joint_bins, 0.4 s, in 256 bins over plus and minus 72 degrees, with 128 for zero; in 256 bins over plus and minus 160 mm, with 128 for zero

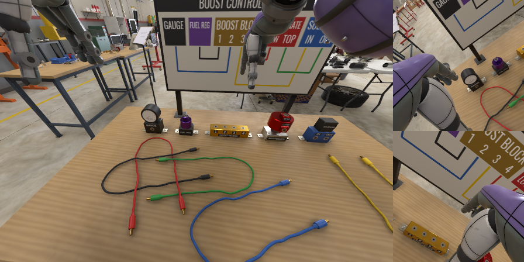R joints 133 30 -63 94 -113 103 -124, 577 -90 1120, 0 0 -100, 100 0 0, 72, tips 15 -12 123, 15 106 124, 6 44 75, -10 40 66. L joints 159 64 -73 119 99 -105 56, 407 232 1179, 0 0 -100, -100 0 0, 96, tips 15 12 123, 21 -106 124, 4 -106 125, -13 -107 122. Torso joints 337. Base. Camera 199 8 1228, 77 8 -63, 10 -100 0

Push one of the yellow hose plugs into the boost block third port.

128 128 128 127 128 127 127 190 128 128 128 128 128 128 128 128 128 128 128 128 127 127 127 127 127 128 128 255 128 128 128 128 128 128 128 128 128 128 128 128 128 134 127 130
